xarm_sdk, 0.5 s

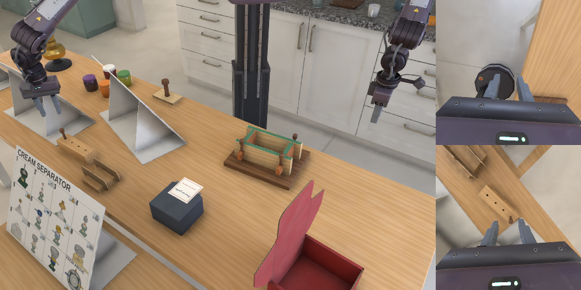R 280 -751 1004, 0 0 -100, 17 -99 0, 40. L 407 339 972, -1 -1 -100, 81 -58 0, 34. Base. Camera 1306 -225 1666, -76 3 -65, 7 100 -4
right.set_servo_cartesian([280.4, -751.4, 1003.8, -179.7, -0.1, 9.9])
right.set_gripper_position(311)
left.set_servo_cartesian([407.0, 339.4, 971.9, -179.8, 0.6, 54.4])
left.set_gripper_position(259)
base.move(0.0, 0.0, 0.0)

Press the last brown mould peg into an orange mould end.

right.set_servo_cartesian([238.7, -764.4, 938.1, -179.7, -0.1, 10.0])
left.set_servo_cartesian([407.1, 339.5, 971.7, -179.8, 0.6, 54.4])
